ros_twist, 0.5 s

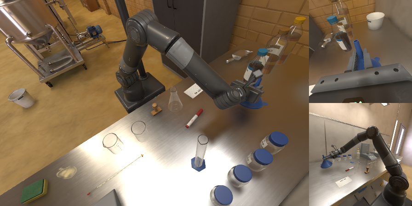R 630 389 147, 2 93 -37, 100 1 9, 18. Camera 796 -159 652, -60 23 -76, 55 82 -18

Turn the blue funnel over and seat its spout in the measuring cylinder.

twist: {linear: {x: -0.008, y: -0.106, z: 0.070}, angular: {x: -0.68, y: -0.23, z: 0.04}}
gripper: {position: 0.013}
